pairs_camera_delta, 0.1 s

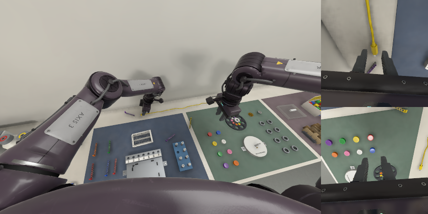R 307 46 551, 13 59 80, -17 -78 60, 26. L -122 35 774, -33 59 74, 3 79 -61, 30. Base. Head 0 52. Camera 673, 0 -61 -79

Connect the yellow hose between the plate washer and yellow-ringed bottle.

R: position x=+0 y=+0 z=+0 | L: position x=-6 y=+11 z=+14 rotation rx=-0.1 ry=+0.6 rz=+0.8 | base forward=+0 left=+0 turn_left=+0.0
